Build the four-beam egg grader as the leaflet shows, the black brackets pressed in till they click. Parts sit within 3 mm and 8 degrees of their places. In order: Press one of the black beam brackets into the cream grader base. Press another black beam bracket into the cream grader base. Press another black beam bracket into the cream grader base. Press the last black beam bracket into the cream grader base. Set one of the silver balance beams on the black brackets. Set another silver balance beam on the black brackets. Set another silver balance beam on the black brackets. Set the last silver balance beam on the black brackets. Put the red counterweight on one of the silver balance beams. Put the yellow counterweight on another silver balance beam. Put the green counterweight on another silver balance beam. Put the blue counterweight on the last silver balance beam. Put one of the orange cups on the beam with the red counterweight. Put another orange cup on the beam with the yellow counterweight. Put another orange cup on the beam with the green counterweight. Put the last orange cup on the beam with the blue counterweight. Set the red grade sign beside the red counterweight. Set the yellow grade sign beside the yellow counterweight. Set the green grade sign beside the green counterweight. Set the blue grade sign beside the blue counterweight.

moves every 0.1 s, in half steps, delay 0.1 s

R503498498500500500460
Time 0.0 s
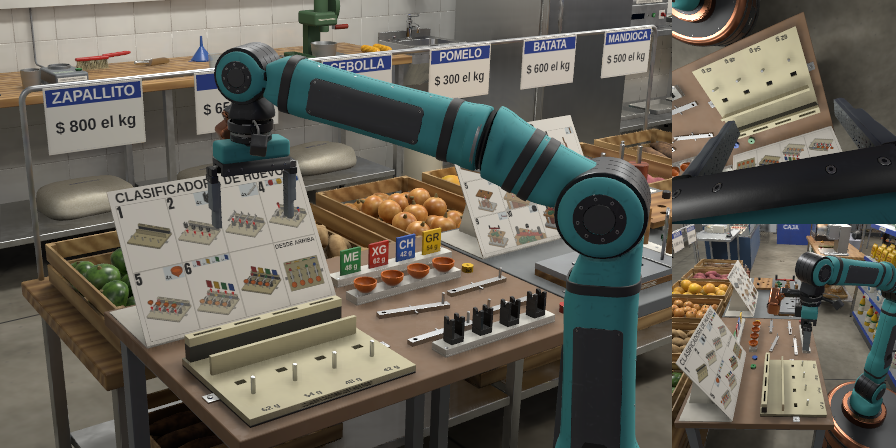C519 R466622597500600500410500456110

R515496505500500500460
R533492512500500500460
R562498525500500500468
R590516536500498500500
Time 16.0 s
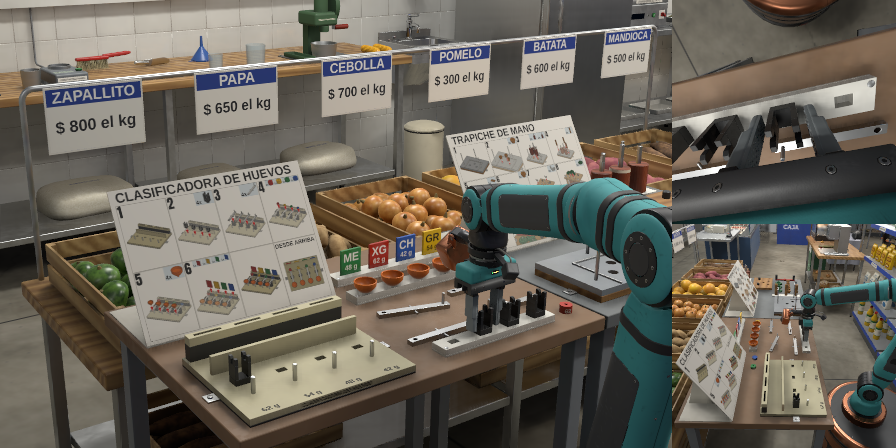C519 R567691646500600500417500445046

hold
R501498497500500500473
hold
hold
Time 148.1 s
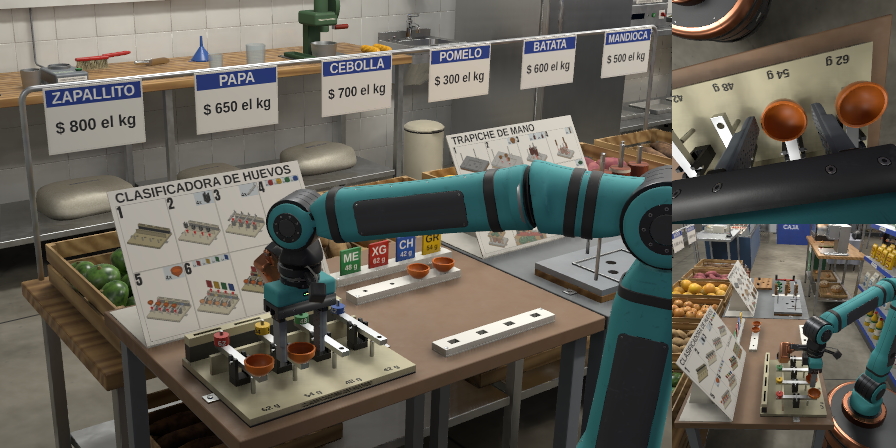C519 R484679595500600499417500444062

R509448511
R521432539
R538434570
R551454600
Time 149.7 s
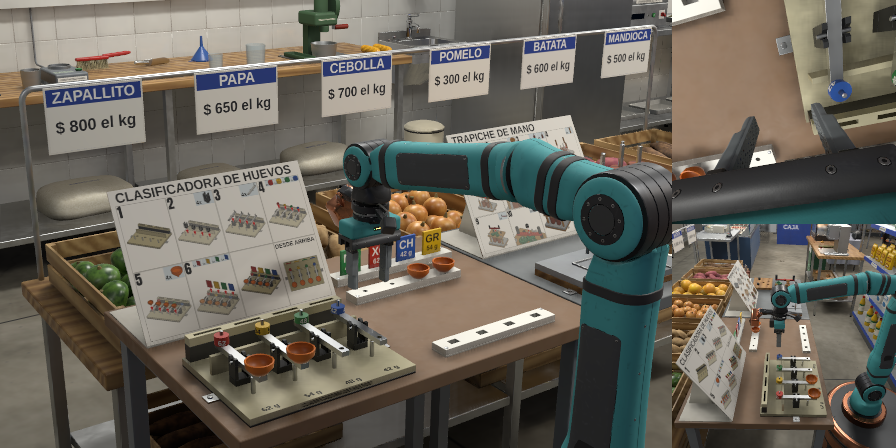C519 R517673660499600500417499444062

R561518620
R561520620
R561520620
R561520620
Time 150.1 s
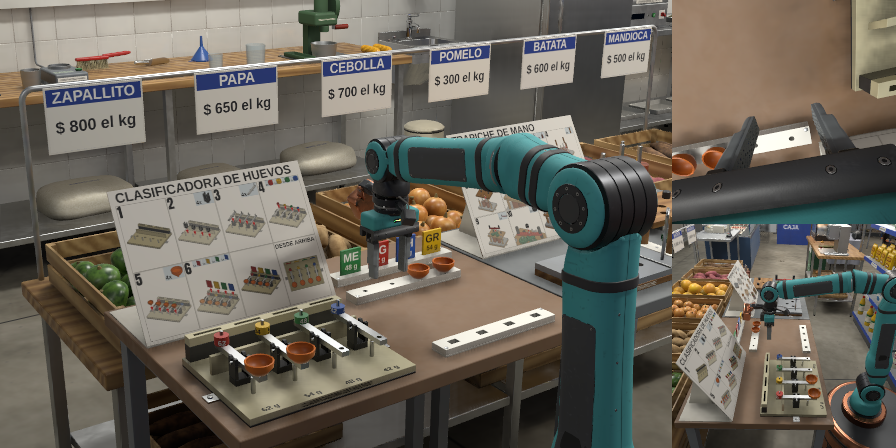C519 R527677681499600500417499444062

R561518620
R560520618
R558520610
R548520590
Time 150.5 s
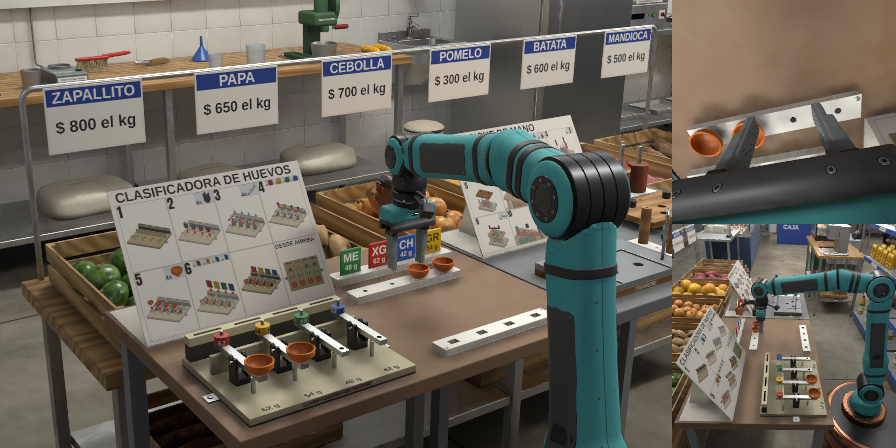C519 R537680702499600500417499444062

R534516564
R518510533
R508504514
hold
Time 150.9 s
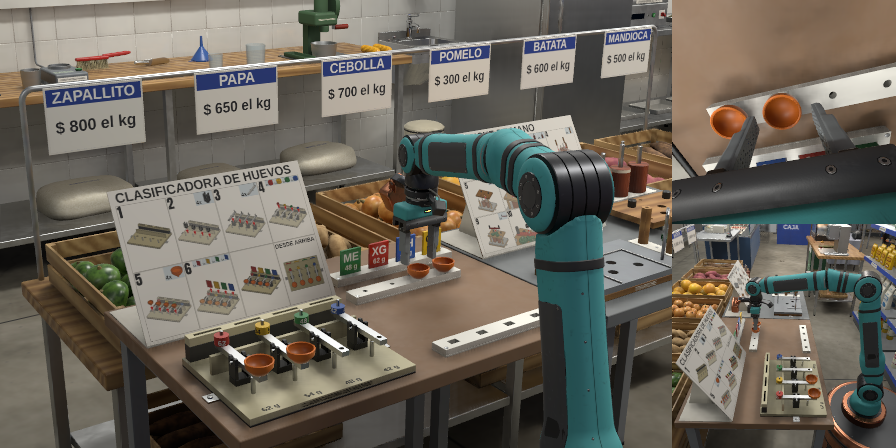C519 R543683713499600500417499444062

hold
R499498498
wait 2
R498498497
hold
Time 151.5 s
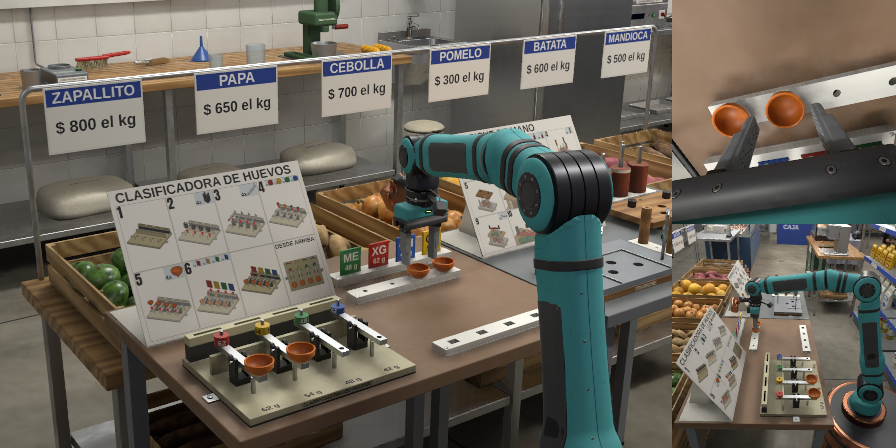C519 R543683714500600500417500444062

R496498498
hold
R499496498
hold
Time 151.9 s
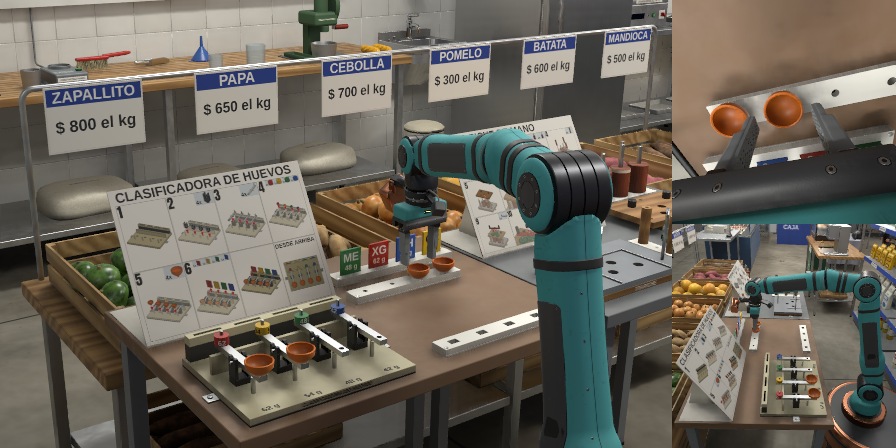C519 R543683714500600500417500444062

hold
R501514497
R503528498
R503536498
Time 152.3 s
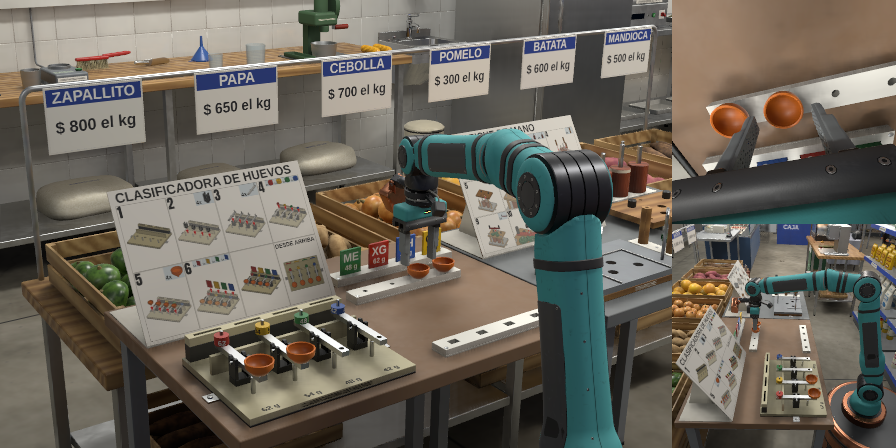C519 R543685713500600500417500444062

R502530499
R499518498
hold
hold
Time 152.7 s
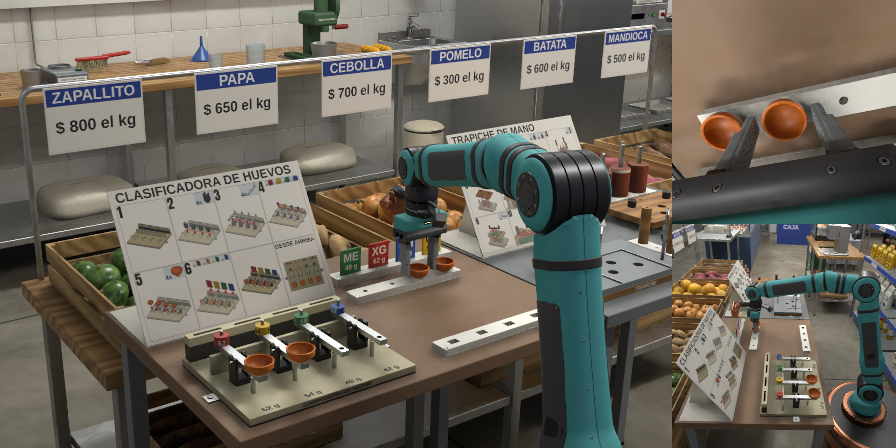C519 R543690714500600500417500444062

R501498497
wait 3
R501496497500500500482
hold
hold
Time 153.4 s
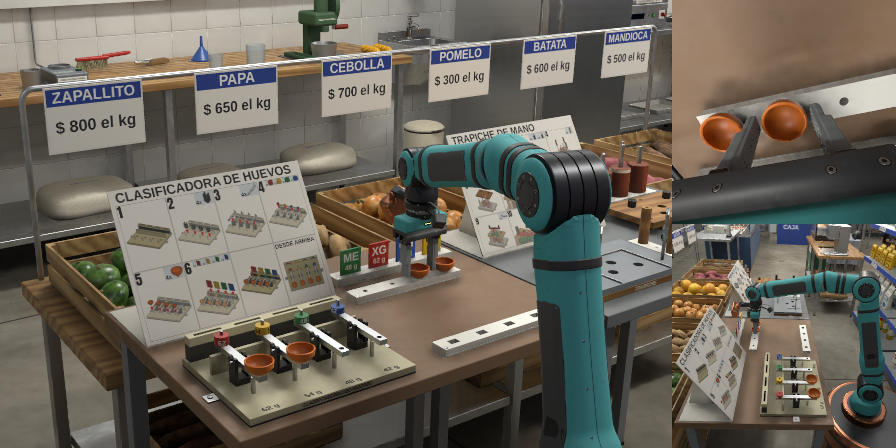C519 R543690713500600500417500444048

R499498498
R499488498
R499470498
R495446484
R486430457
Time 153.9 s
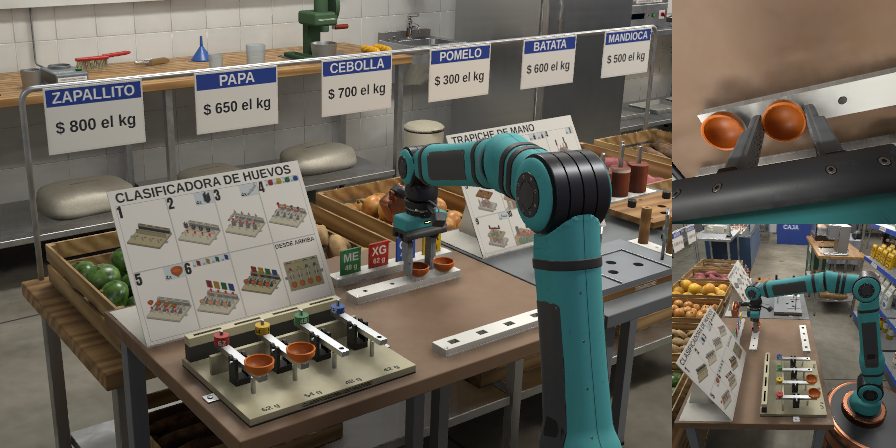C519 R543687713500600500417500444047

R470428424
R461442397
R454462385
R454476378
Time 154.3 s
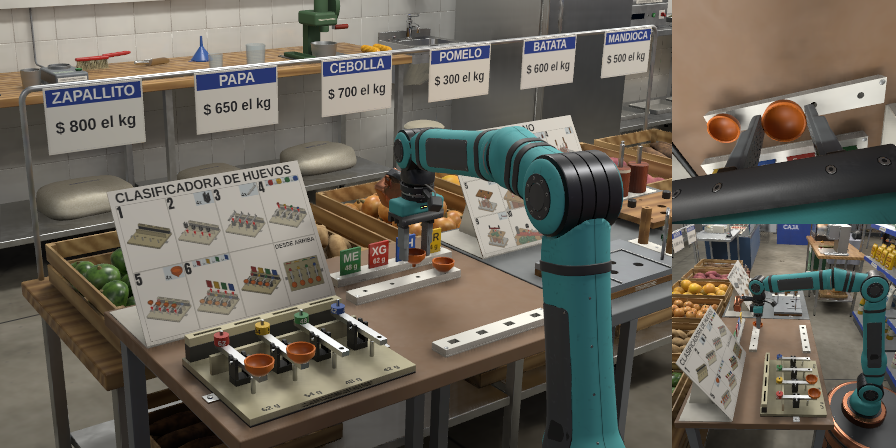C519 R538676701500600501417500444047

R453484376
R452486375
R452488375
R452488375
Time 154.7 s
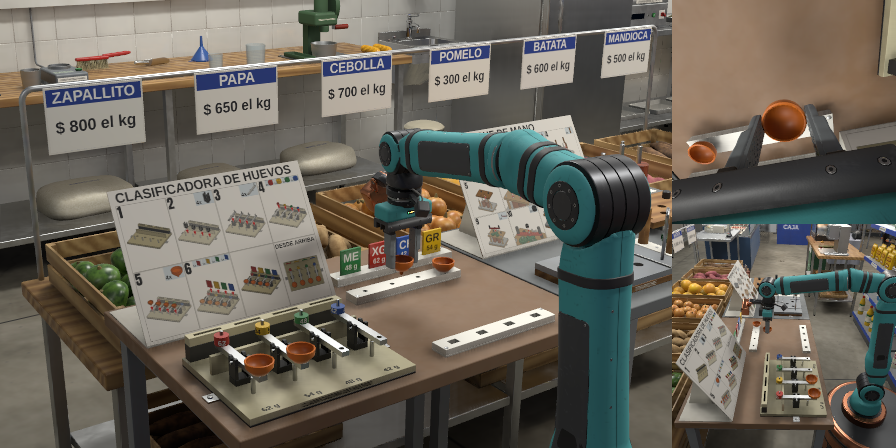C519 R530673679500600501417501444047

R452490375
R452490375
R453490376
R453488376
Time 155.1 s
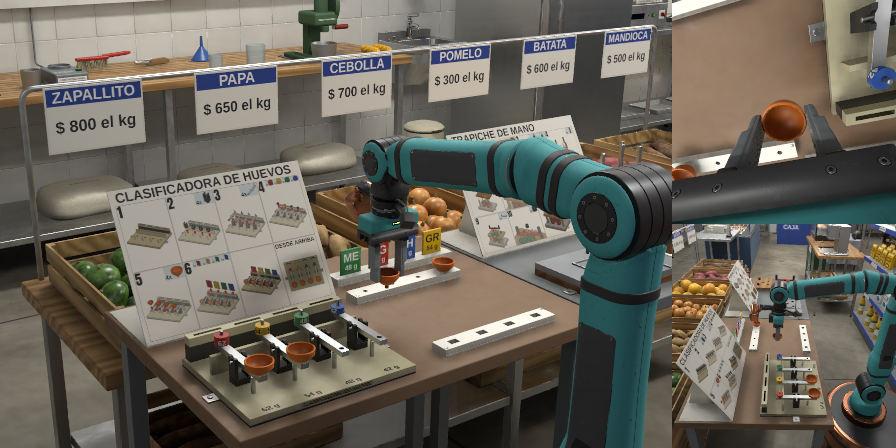C519 R521672658500600501417501444047

R453488376
R452490375
R452490375
R452490375
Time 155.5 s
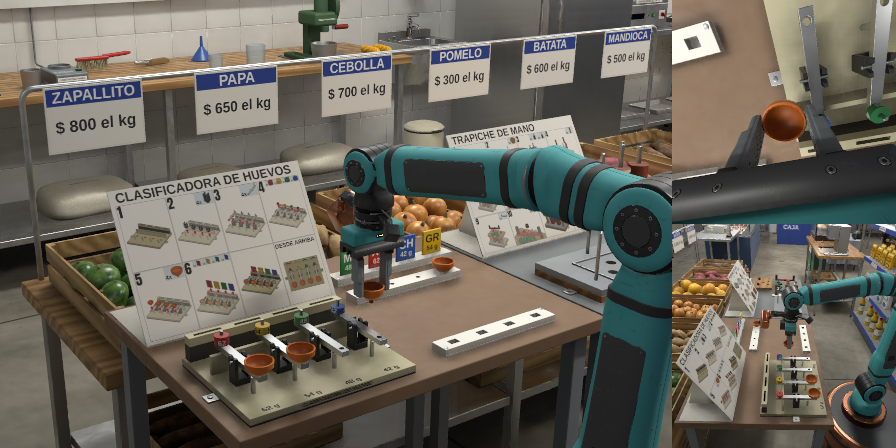C519 R513670636500600501417501444047

R453490376
R453490381
R459496394
R469500418
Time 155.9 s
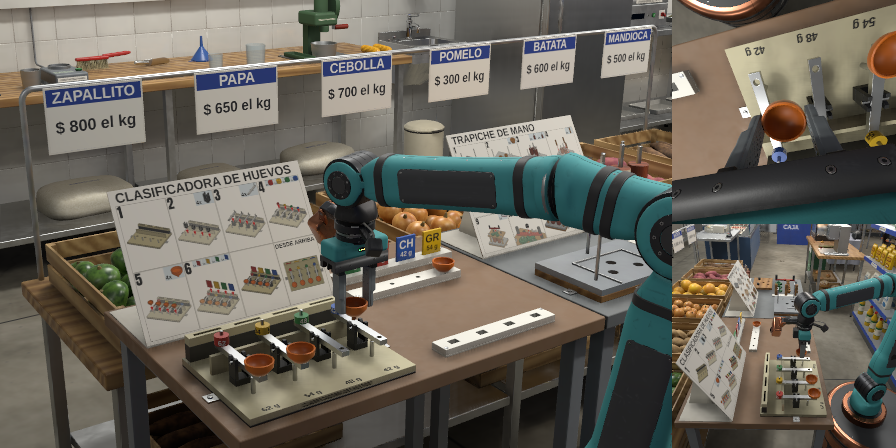C519 R504669615500600501417501444047

R479502447
R489500474
R497498490
hold
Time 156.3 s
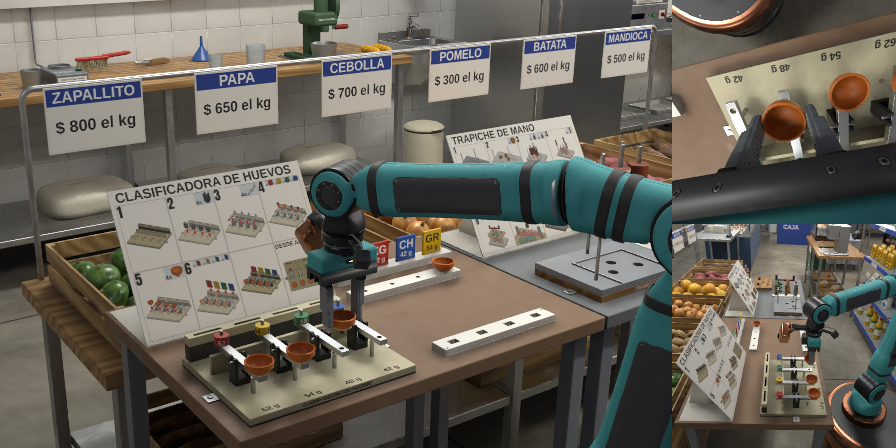C519 R501670606500600501417500444047

hold
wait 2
R503498501
hold
hold
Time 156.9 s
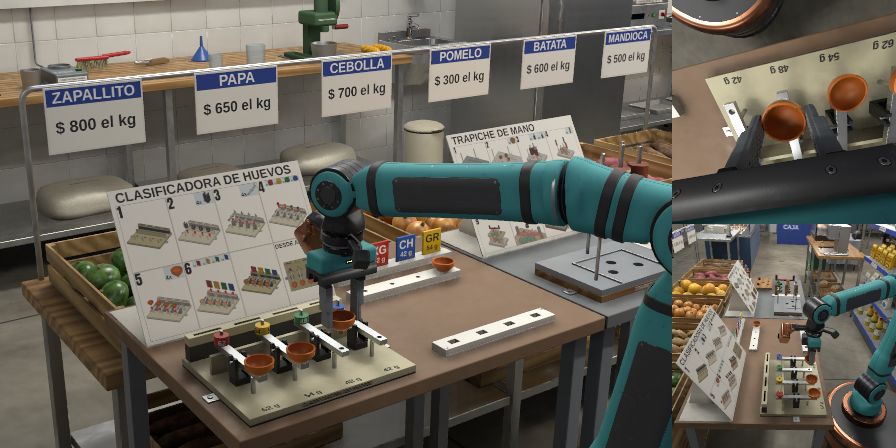C519 R501669606500600500417500444047

hold
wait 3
R502510496
R501522495
R501530495
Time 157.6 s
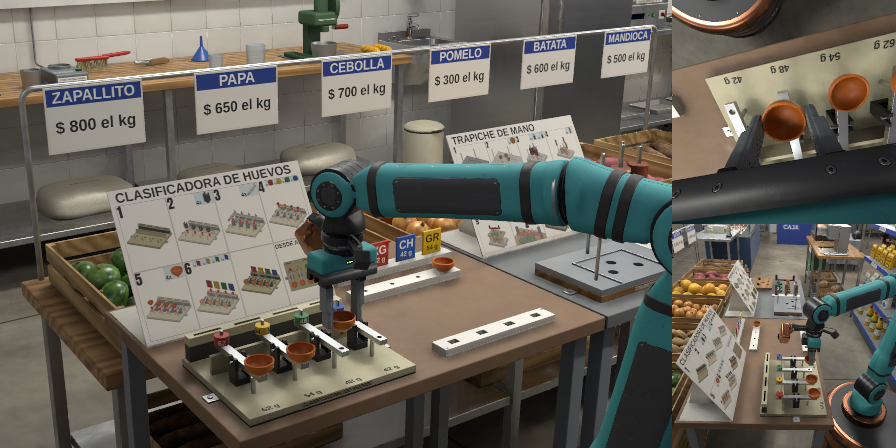C519 R501671606500600500417500444047

R501530497
R502524499
R502522499
R502520499
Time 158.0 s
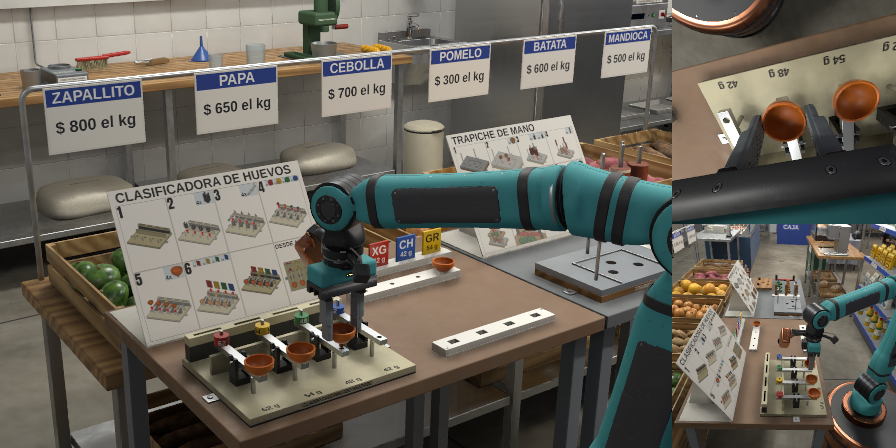C519 R501676606500600500417500444047

R502518499
R502510499
hold
hold
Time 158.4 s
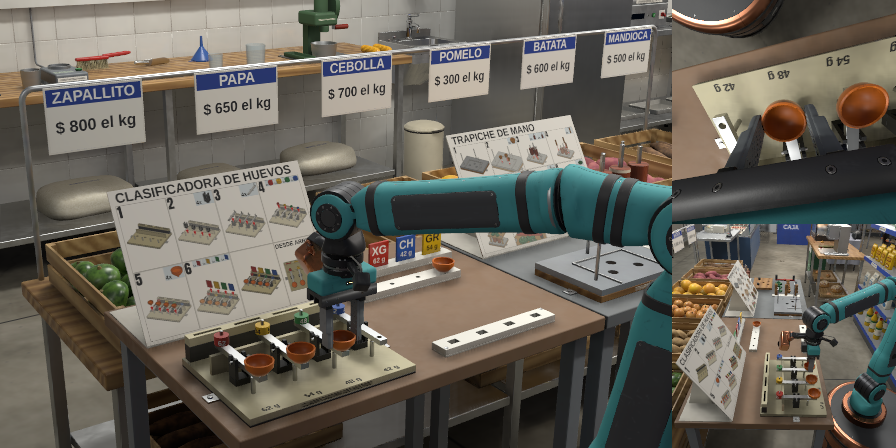C519 R501679606500600500417500444047

hold
R502498499500500500515
hold
hold
hold
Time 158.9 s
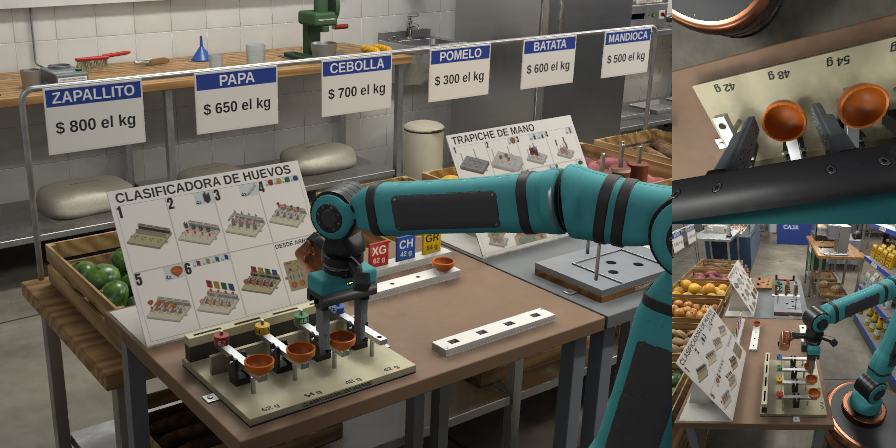C519 R501679606500600500417500444062

R503486501
R505462504
R515446524
R531446558
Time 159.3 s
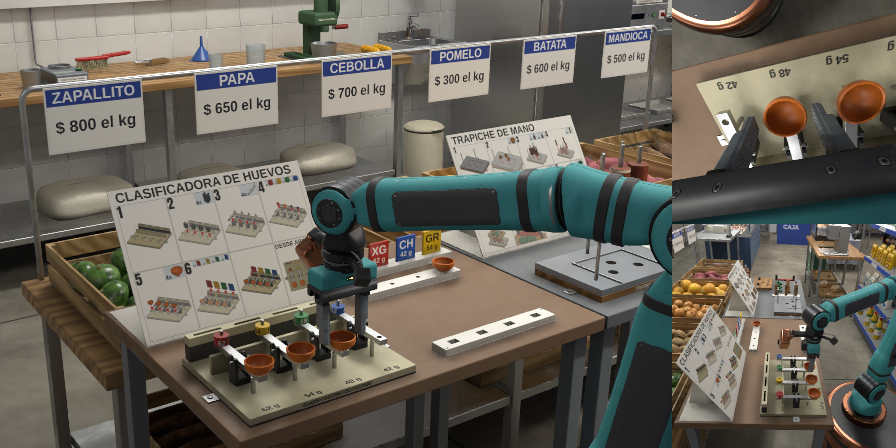C519 R502674607500600500417500444062

R545464590
R555486609
R558504615
R560512618
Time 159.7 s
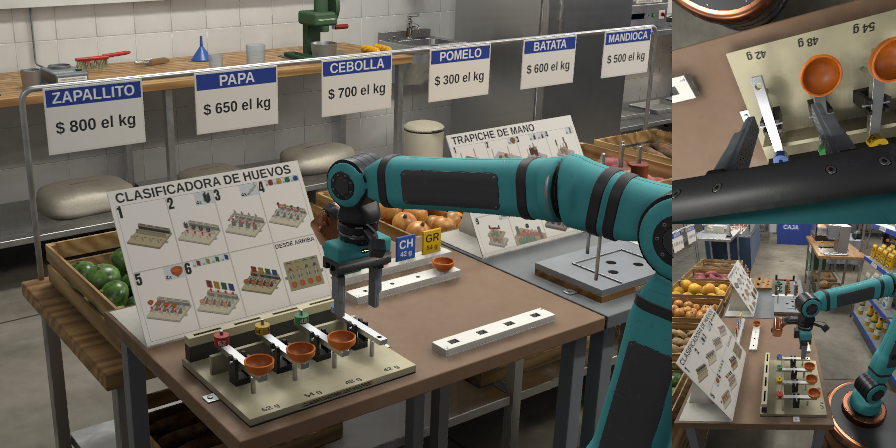C519 R510670624500600500417499444062

R560512618
R560512618
R560512618
R560514618
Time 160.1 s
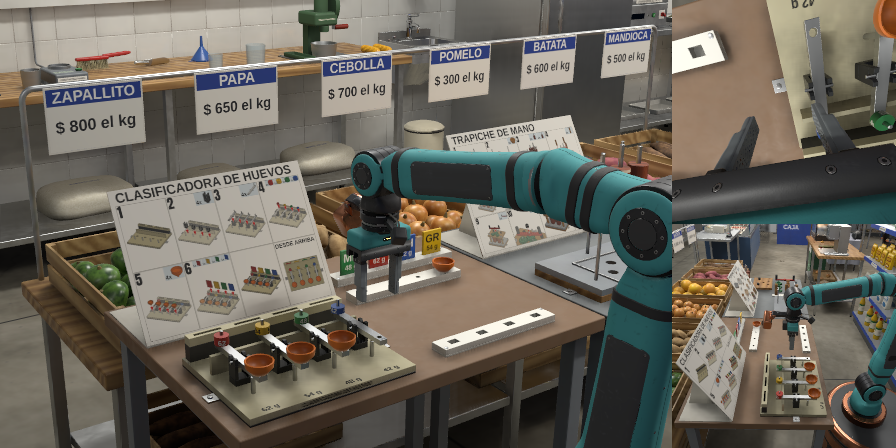C519 R520673645499600499417499444062

R560514618
R560514618
R560512618
R560514618
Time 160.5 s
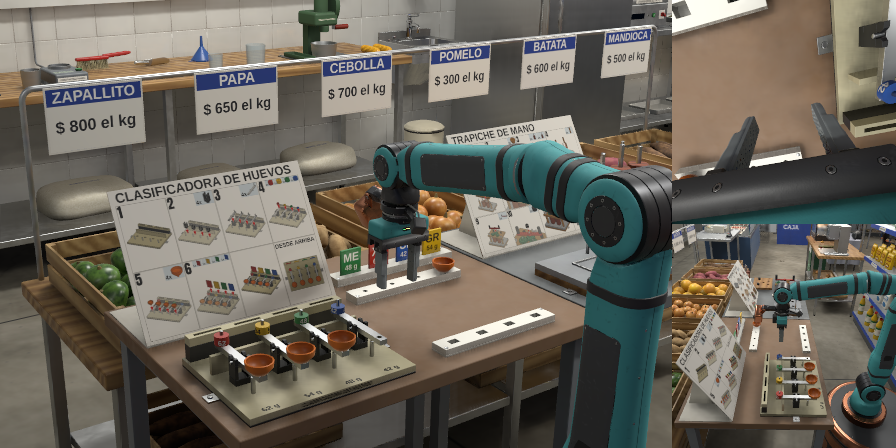C519 R530675666499600499417499444062

R558512619
R558514619
R558512619
R559514616
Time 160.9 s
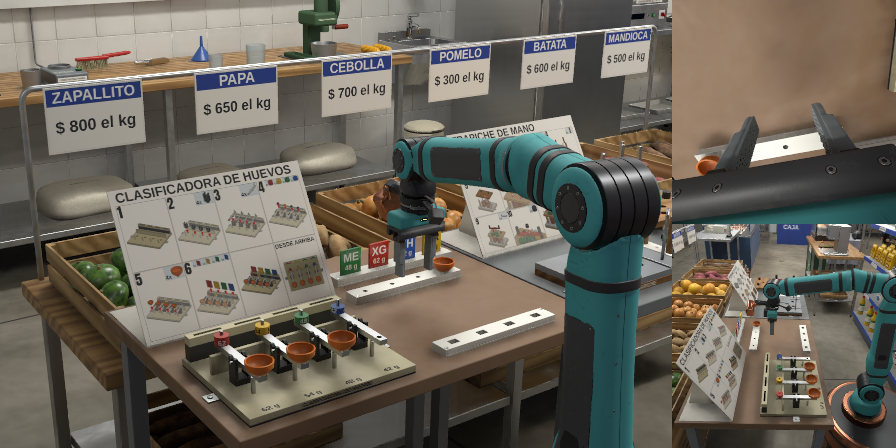C519 R540678687499600499417499444062

R559514616
R559514616
R557512617
R555512614
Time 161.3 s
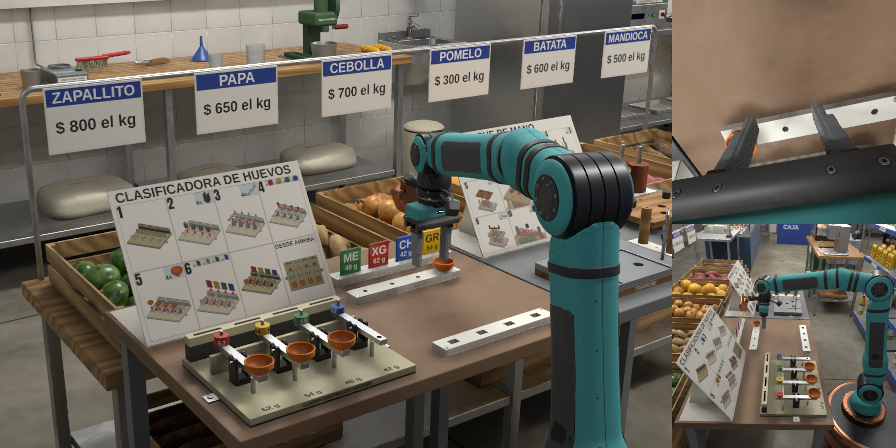C519 R550680707499600499417499444062

R548514597
R538514573
R523512545
R511506522
